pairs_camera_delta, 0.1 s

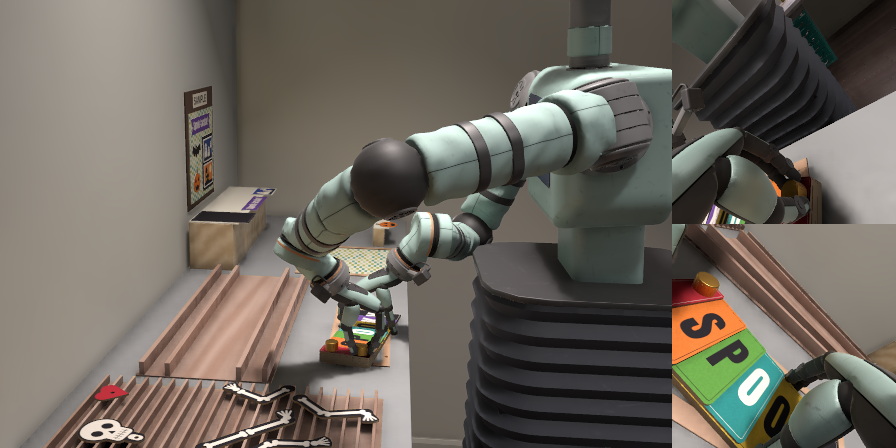R 58 182 1306, -5 97 25, -97 -10 23, 80, tips 13 -7 104, 18 87 105, 3 86 106. L 43 196 1166, -2 97 26, -93 8 -36, 14, tips 14 -24 105, 20 -50 105, 6 -53 105. Base. Camera 505, 2 -97 -25

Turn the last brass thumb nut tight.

R: position x=+1 y=+3 z=+1 rotation rx=+0.0 ry=-0.2 rz=-0.3 grip=-15 thumb thumb_x=-1 thumb_y=+19 thumb_z=+3 index index_x=+0 index_y=-12 index_z=+3 middle middle_x=+1 middle_y=-3 middle_z=+1 | L: position x=+1 y=+0 z=+1 rotation rx=-1.0 ry=+25.3 rz=+6.9 grip=-14 thumb thumb_x=-2 thumb_y=-6 thumb_z=-2 index index_x=+0 index_y=+2 index_z=+0 middle middle_x=+0 middle_y=+1 middle_z=-1 | base forward=+0 left=+0 turn_left=+0.0
